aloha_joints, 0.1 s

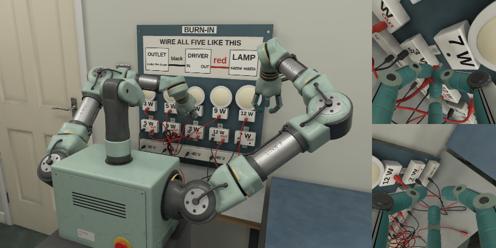R joints 150 51 -110 93 -109 109 3, 503 -328 373, 56 1 -83, -83 -2 -56, 23, tips 0 -19 147, 17 10 146, -17 10 147. L joints 130 12 -105 94 -127 87 58, 609 4 288, 77 0 -64, 64 -2 77, 4, tips 0 6 142, 11 -4 145, -12 -4 145. Torso joints 197. Base. Camera -505 -367 583, 91 32 -28, 34 -94 2
[2.278, 0.216, -1.841, 1.635, -2.213, 1.517, 1.011, 0.03, 0.000, 0.006, 0.142, 0.011, -0.004, 0.145, -0.012, -0.004, 0.145, 2.614, 0.885, -1.921, 1.623, -1.895, 1.896, 0.059, 0.16, 0.000, -0.019, 0.147, 0.017, 0.010, 0.146, -0.017, 0.010, 0.147, 0.197, 0.000, 0.000, 0.000]

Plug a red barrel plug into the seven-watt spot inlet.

[2.266, 0.212, -1.843, 1.617, -2.229, 1.507, 1.025, 0.05, 0.000, 0.003, 0.141, -0.016, 0.002, 0.127, 0.015, 0.002, 0.128, 2.615, 0.886, -1.921, 1.624, -1.895, 1.896, 0.059, 0.16, 0.000, -0.019, 0.147, 0.017, 0.010, 0.146, -0.016, 0.009, 0.146, 0.197, 0.000, 0.000, 0.000]
